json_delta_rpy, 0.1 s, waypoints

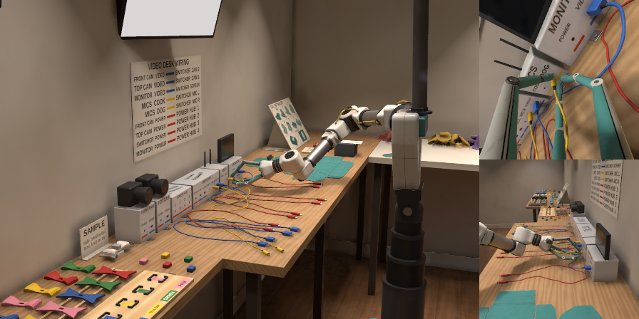R 779 -218 38, 93 0 -38, -38 0 -93, 15, tips 0 -20 199, 10 5 199, -9 6 200. Base. Camera -155 2176 717, 35 -91 -22, -93 -36 0

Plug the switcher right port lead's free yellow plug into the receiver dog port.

{"arm": {"position": {"x": 0.5, "y": 3.4, "z": -0.6}, "rotation": {"roll": 0.1, "pitch": 0.8, "yaw": -0.1}, "grip": 0.08, "thumb": {"thumb_x": 0.0, "thumb_y": -0.1, "thumb_z": 0.0}, "index": {"index_x": 0.2, "index_y": 0.3, "index_z": 0.1}, "middle": {"middle_x": 0.1, "middle_y": 0.4, "middle_z": 0.2}}, "base": {"forward": -0.4, "left": -0.8, "turn_left": 0.0}}
